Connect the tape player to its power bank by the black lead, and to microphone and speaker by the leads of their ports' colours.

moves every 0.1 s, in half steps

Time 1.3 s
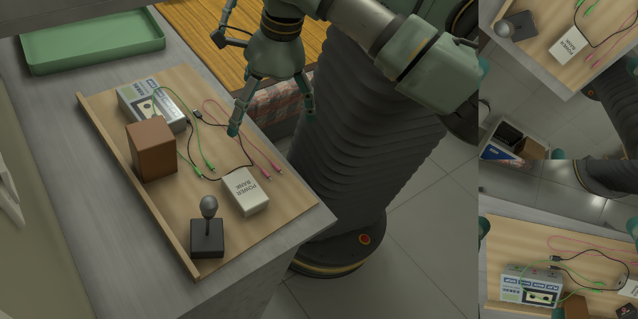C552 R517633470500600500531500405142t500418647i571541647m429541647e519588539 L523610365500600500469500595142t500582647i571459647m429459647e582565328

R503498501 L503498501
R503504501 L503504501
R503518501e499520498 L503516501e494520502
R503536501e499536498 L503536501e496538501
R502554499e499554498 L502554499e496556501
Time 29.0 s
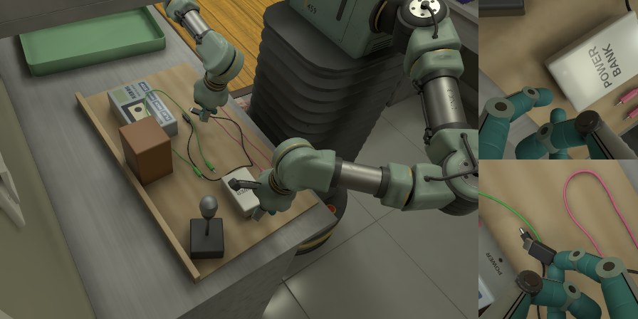C552 R494685433482596522588526461011t500528601i506500642m494501642e470611478 L533683358488597521449476583024t500471603i513492647m487492647e610618336

R514490466496416474500
R516492464495416476500
R517494463494416479500
R517496461492416480500
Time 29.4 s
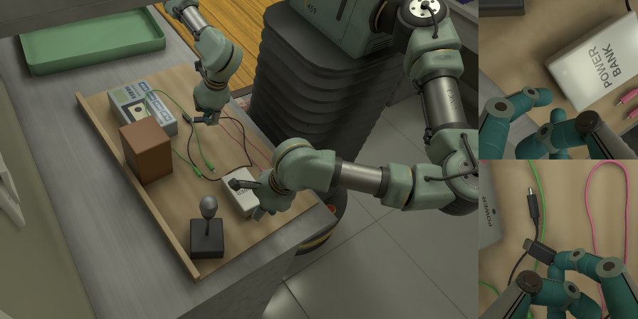C552 R497684427487598513599512504011t500528601i506500642m494501642e470608478 L533683358488597521449476583024t500471603i513492647m487492647e610618336

R517496461491414482500
R516496459490414485500
R518496458488414487500
R519498460488414487500
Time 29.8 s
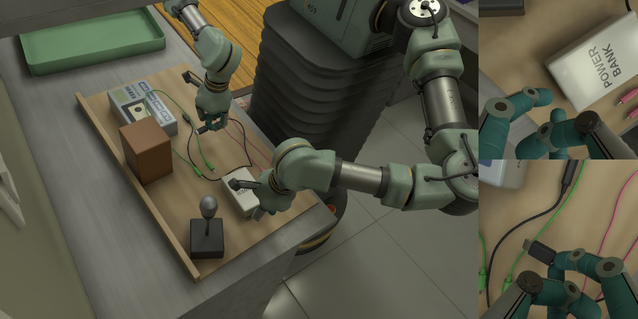C552 R499684420493600503588505547011t500528601i506500642m494501642e470607477 L533683358488597521449476583024t500471603i513492647m487492647e610618336

R519498460487414490500
R517498461486414491500
R517498461484414493500
R517500461483414496500
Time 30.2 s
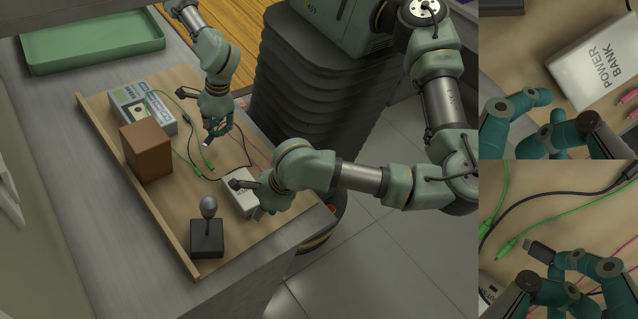C552 R502684413499600494558506582011t500528601i506500642m494501642e471607476 L533683358488597521449476583024t500471603i513492647m487492647e610618336

R517502461482414499500
R517504463480414499500
R516506465479414502500
R515508468478416504500
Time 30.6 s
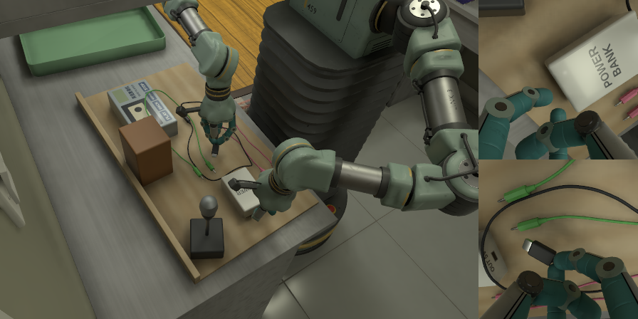C552 R505685407504599486521513597011t500528601i506500642m494501642e471607475 L533683358488597521449476583024t500471603i513492647m487492647e610618336

R513512469477416507500
R514518471477418507500
R518528469477428507500
R519534471481440507500
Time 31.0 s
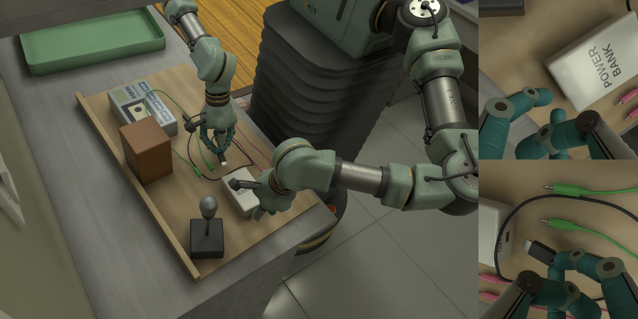C552 R507687401509597477476524594011t500528601i506500642m494501642e472609475 L533683358488597521449476583024t500471603i513492647m487492647e610618336

R513528478487460505500
hold
R503504497
hold
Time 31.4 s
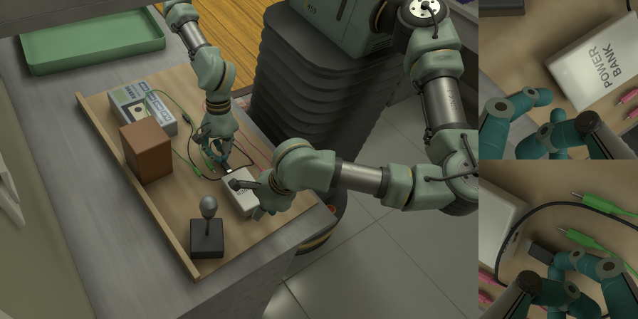C552 R509691397512596473456529585011t500528601i506500642m494501642e473612473 L533683358488597521449476583024t500471603i513492647m487492647e610618336

hold
hold
hold
hold
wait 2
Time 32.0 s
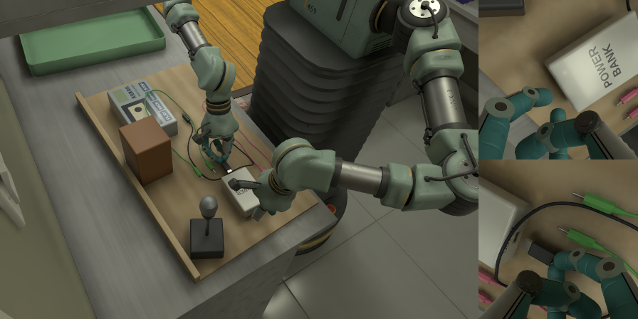C552 R509691397512596473456529585011t500528601i506500642m494501642e473612473 L533683358488597521449476583024t500471603i513492647m487492647e610618336

hold
R500498504
hold
hold
hold
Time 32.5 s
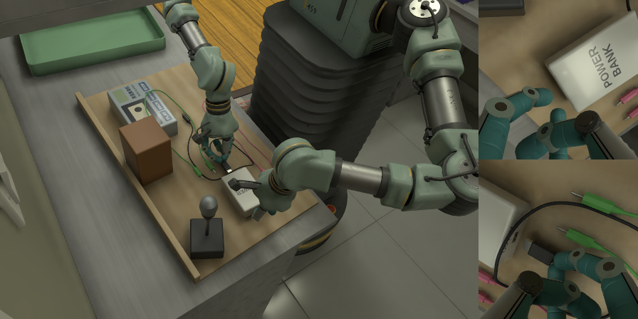C552 R509692397512596473456529585011t500528601i506500642m494501642e473612473 L533683358488597521449476583024t500471603i513492647m487492647e610618336

hold
hold
hold
hold
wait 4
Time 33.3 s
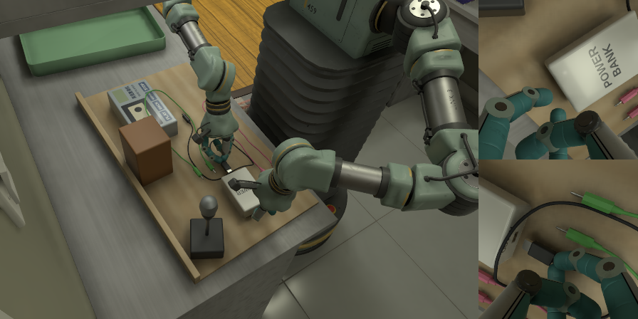C552 R509692397512596473456529585011t500528601i506500642m494501642e473612473 L533683358488597521449476583024t500471603i513492647m487492647e610618336

hold
hold
hold
hold
hold
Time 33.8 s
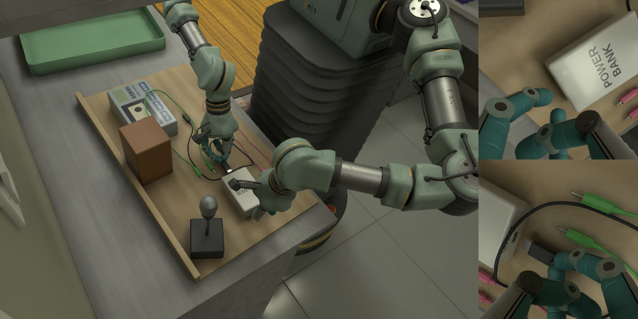C552 R509692397512596473456529585011t500528601i506500642m494501642e473612474 L533683358488597521449476583024t500471603i513492647m487492647e610618336

hold
hold
hold
hold
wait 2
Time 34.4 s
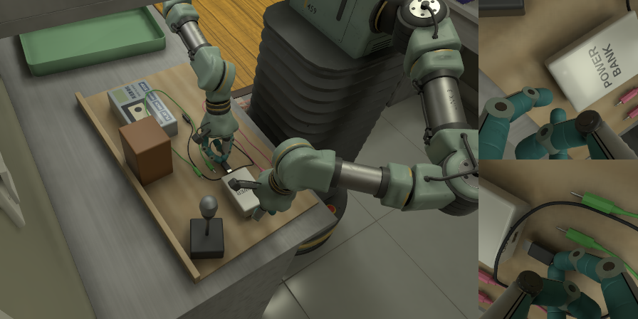C552 R509692397512596473456529585011t500528601i506500642m494501642e473612473 L533683358488597521449476583024t500471603i513492647m487492647e610618336

hold
hold
hold
hold
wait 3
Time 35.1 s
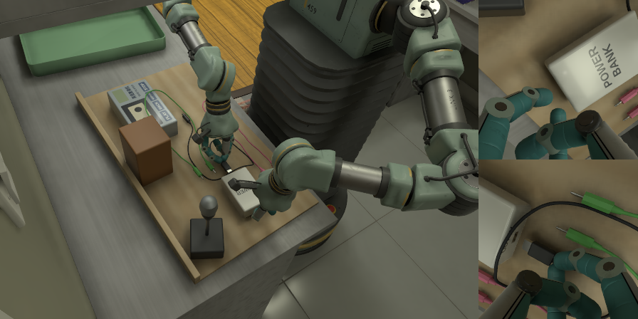C552 R509692397512596473456529585011t500528601i506500642m494501642e473612473 L533683358488597521449476583024t500471603i513492647m487492647e610618336

hold
hold
hold
hold
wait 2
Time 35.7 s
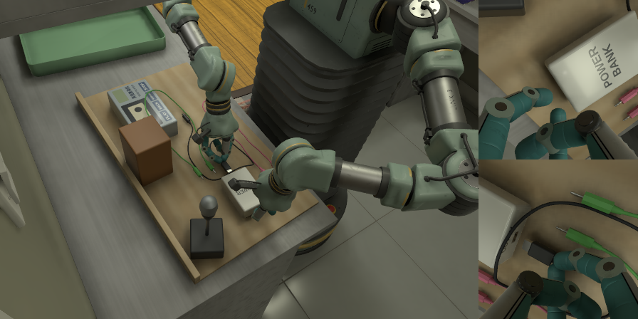C552 R509692397512596473456529585011t500528601i506500642m494501642e473612473 L533683358488597521449476583024t500471603i513492647m487492647e610618336

hold
hold
hold
hold
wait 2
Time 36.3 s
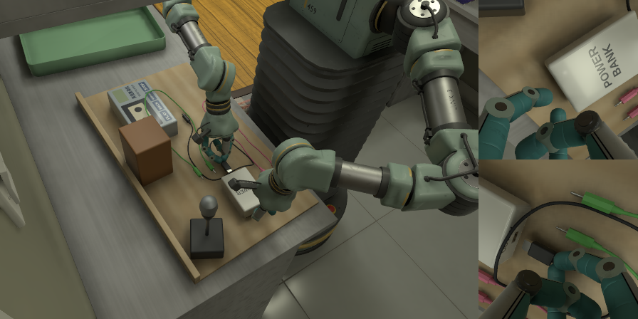C552 R509692397512596473456529585011t500528601i506500642m494501642e473612473 L533683358488597521449476583024t500471603i513492647m487492647e610618336

hold
hold
hold
hold
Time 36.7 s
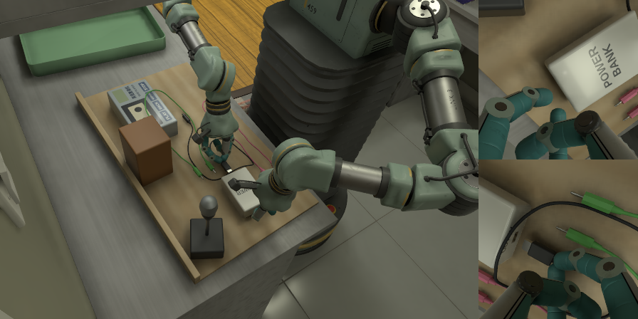C552 R509692397512596473456529585011t500528601i506500642m494501642e473612473 L533683358488597521449476583024t500471603i513492647m487492647e610618336

R504498499506502500500 L500510504
R507498495512504497500 L499524507
R509496494512504497500 L497536510
L496540510
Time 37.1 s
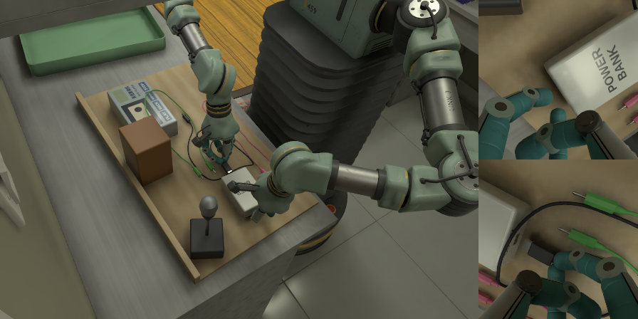C552 R509692397512597478457526587011t500528601i506500642m494501642e474612471 L533687359488597521449476583024t500471603i513492647m487492647e609620337

L494532513
L495522515
R501498502 L496510512
hold
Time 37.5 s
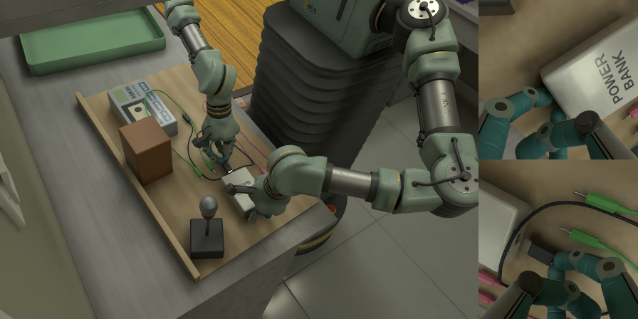C552 R510692397512597478458525587011t500528601i506500642m494501642e475611470 L532691360488597521449476583024t500471603i513492647m487492647e608622337

R501498502
hold
hold
hold
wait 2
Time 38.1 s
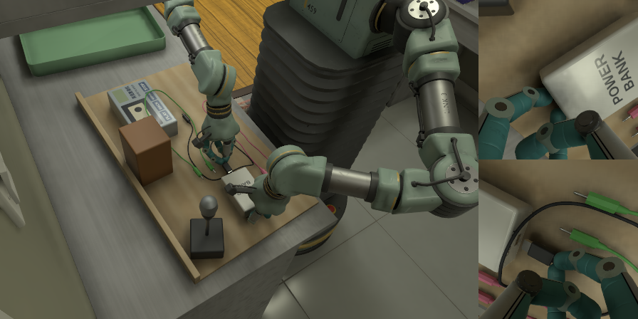C552 R510692396513597478458525587011t500528601i506500642m494501642e475611470 L532691360488597521449476583024t500471603i513492647m487492647e608623337

hold
hold
R504498499497502499500
R507498495495504498500
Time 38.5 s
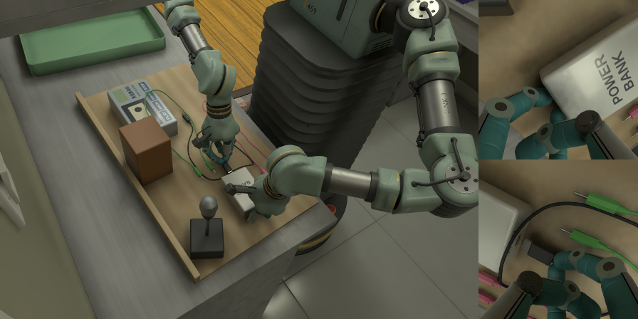C552 R510692396513597478458525587011t500528601i506500642m494501642e475611470 L531691360488597521449476583024t500471603i513492647m487492647e608623337

R508498493
R508496493
R506496493
R507496495
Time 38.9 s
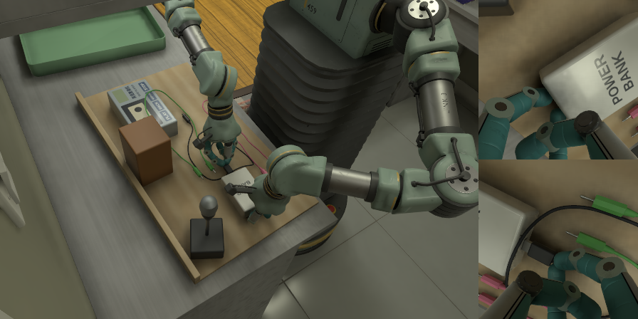C552 R511692395513596476459527587011t500528601i506500642m494501642e475612470 L531691360488597521449476583024t500471603i513492647m487492647e608623337

R506498498500502500500
hold
hold
Li501501499m500502499
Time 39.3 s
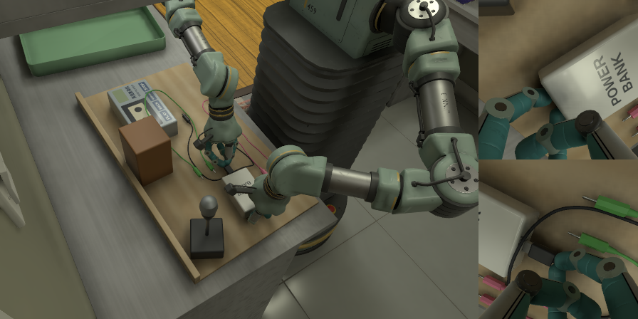C552 R511692394513596476460527588011t500528601i506501642m494502642e475612469 L532691360488597521449476583024t500471603i513492647m487491647e608622337

R501496502 Li501502499m499502499
Li501503499m499503499
R503496501 Lm499504499
R507496497 L502496506
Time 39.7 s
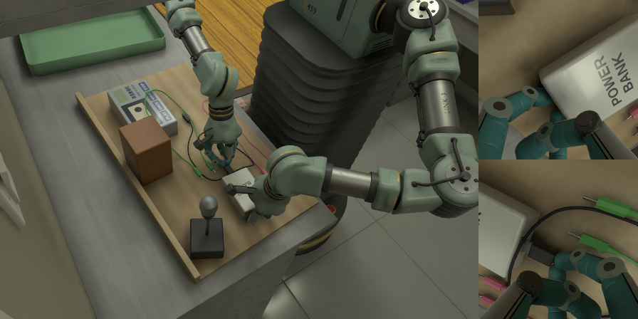C552 R511692394513596476460527588011t500528601i506501642m494502642e475612469 L532691360488597521449476583024t500471603i514492646m487492646e608622337

R512496493 L503496507
R515496490 L502496510
R514494488 L500494511
R514494486 L496494512i499500501m500501501
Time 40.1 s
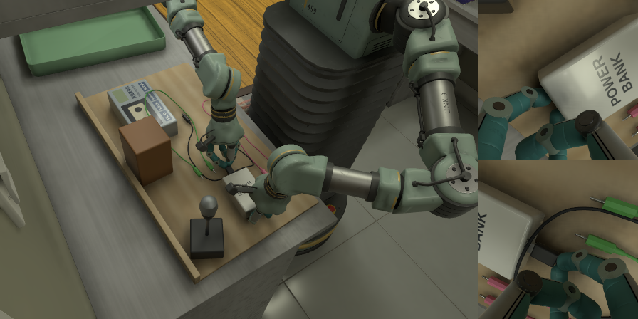C552 R513691393513596477460527588013t500528601i507504643m494505643e476612468 L532691361488597520449476583025t500471603i514491646m486491646e608622337

R512492482 L494494513i499501501
R514492481 L493494514i499504501m501504501
R513492480t500500501 L493494516i500508500m501508500
R514492481 Li500512498m501512498
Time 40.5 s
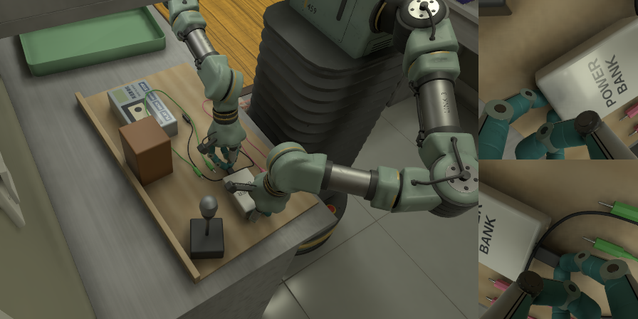C552 R514691391512597477461526588016t500528602i507507644m494509643e478612465 L532690361488597520449477583027t500471603i513488649m487487649e607622337

R515492479t500500499i487492491m511492492 L494496517i500516495m501516495
R517492478t500500499i487490491m511489492 L491496521
R516492476i487490491m511490492 L489494522
R518494480t500500501
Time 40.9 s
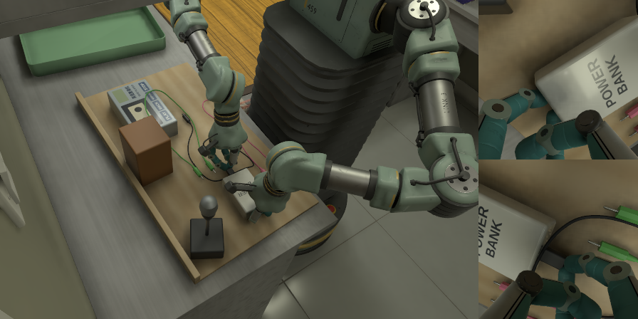C552 R514690389512597478461525588022t500528601i507512644m495514644e479612464 L532691361488597519448478583028t500471603i514487648m487487648e607622337

R516496485 Li499509498m500509498
R508498499 L493496516i499513497m499514497
R503502512 L497498510i499519496m499519495
R494504524 L501500504i497522494m503521494
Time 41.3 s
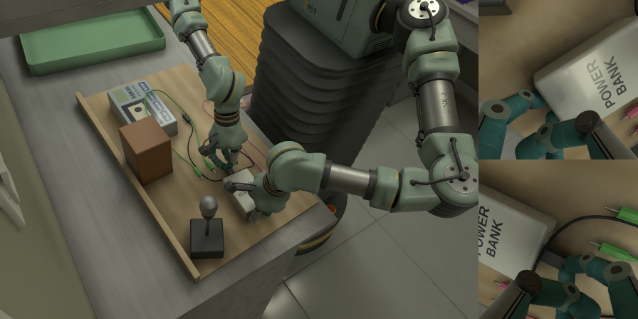C552 R514690390512597477460526588021t500528602i507511644m495513644e479612464 L532691361488597519449477583027t500471603i513488647m486488647e607622337

R492506529 L503502501i495522493m505522492
R491506527 L501500504i496521492m506522491
R494504522 L500498504
Rt500500499i487494492m511494493
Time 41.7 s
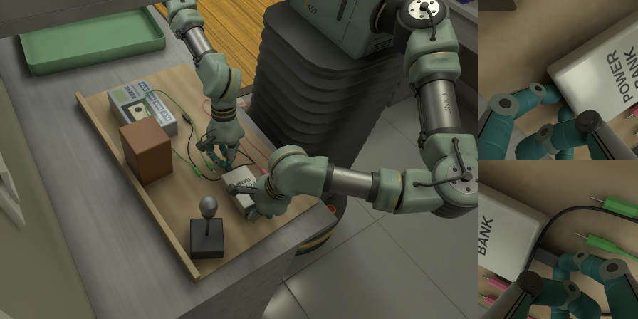C552 R512691393513596476460527588014t500528602i507505643m494506643e476612468 L532691360488597520449477583022t500471603i513503644m486503644e608622337

hold
Ri487496492 Li500484504m501485504
Rt500500501 Li504478506m498479506
Rm512496493 Li509475507m494476507
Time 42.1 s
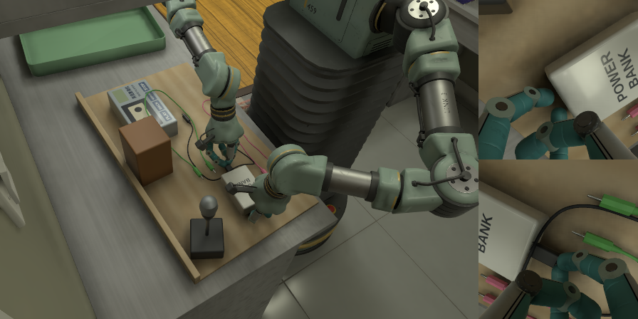C552 R512691394513596476460527588013t500528601i507504643m494506643e476612468 L532691361488597521449476583022t500471603i512493646m488494646e608622337

Li503489503m498489503
L503498501i498503499m501503499
Li495510498m503509498
L503498501i497509498m502509498
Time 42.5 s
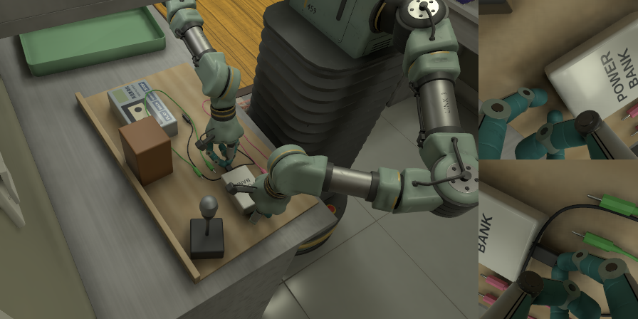C552 R512691394513596476460527588013t500528602i507504643m494505643e476612468 L532691361488597521449476583028t500471603i515489648m486489648e608622337

L504498500
Li499502499
hold
hold
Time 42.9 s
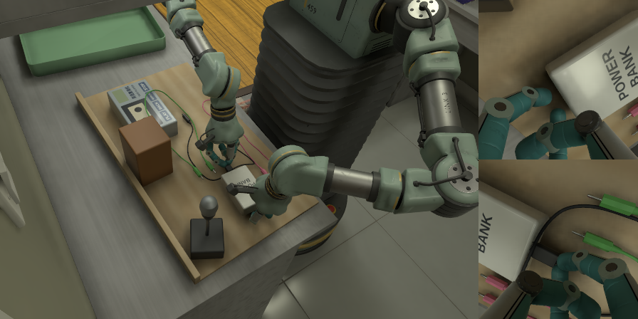C552 R512691394513596476460527588013t500528602i507504643m494505643e476612468 L532691360488597521449476583024t500471603i514492647m486492647e608622337

hold
Ri505504500m494504500
Ri510506500m490506500 L501498502
Ri509505499m491505499
Ri512506500m490505501
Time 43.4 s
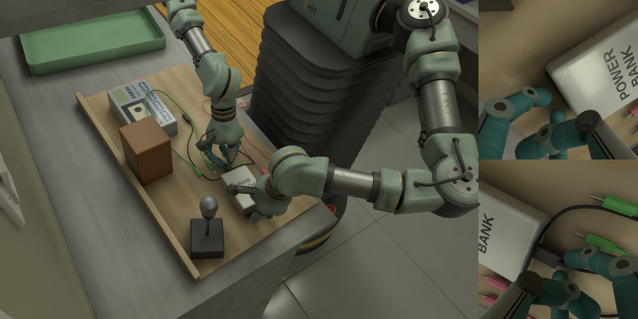C552 R513692393513596476460527588025t500528602i514509642m486510642e476613468 L532691360488597521449476583024t500471603i514492647m486492647e609622337

Rt500500499i503501503m497500503
Ri499499504m501498504
Ri495497503m504496503
Ri496498502m503497502
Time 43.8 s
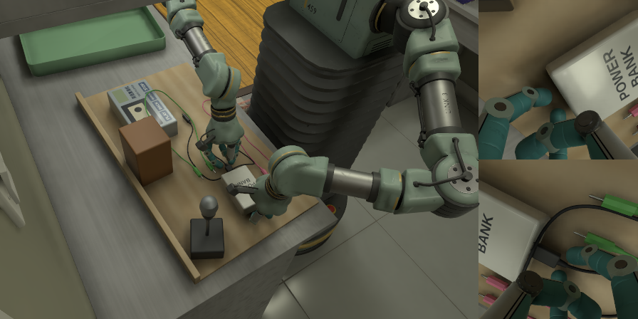C552 R512692394513596476460527588027t500528601i516509646m485510646e476613468 L532691360488597521449476583024t500471603i514492647m486492647e608622337

hold
Rt500500501
hold
hold
R500472504 L501482504
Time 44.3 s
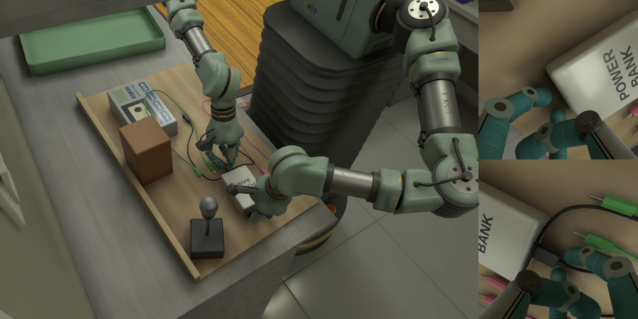C552 R512692394513596476460527588024t500528602i514508647m486508647e476613468 L532691360488597521449476583024t500471603i514492647m486492647e608622337

R496448506498498501500 L501466504
R482422509498492501500 L501446502
R464416519496486500500 L501434502
R438438529496476500500 L501430504
